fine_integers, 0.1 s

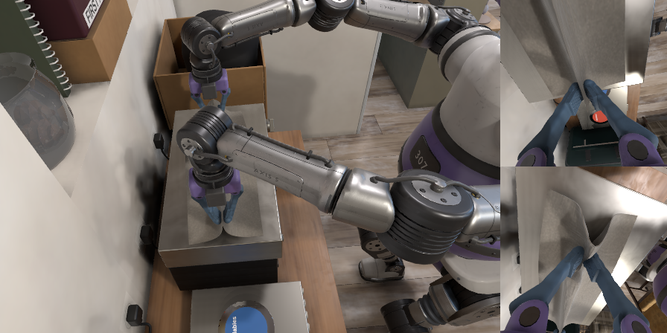R 660 -137 270, 0 3 -100, -100 -5 0, 2. L 644 160 270, 0 3 -100, -100 -5 0, 3. Camera 577 559 850, 1 -67 -75, -100 6 -6
66043,-13721,27034,-22602,21503,264,205,64443,16047,27024,-22571,21522,269,256

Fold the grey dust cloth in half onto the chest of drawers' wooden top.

63744,-14134,29935,-22619,21711,79,0,62335,15704,29924,-22682,21631,85,76
